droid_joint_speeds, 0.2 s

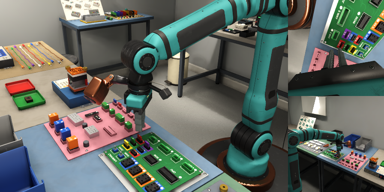R joints -9 -3 111 0 72 46, 609 84 55, 0 0 -100, 60 80 0, 14. Camera 838 751 512, -30 -84 -45, -94 34 0

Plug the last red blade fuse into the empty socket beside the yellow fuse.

[0.30, -0.01, 0.01, 0.01, 0.01, -2.08, 0.87]
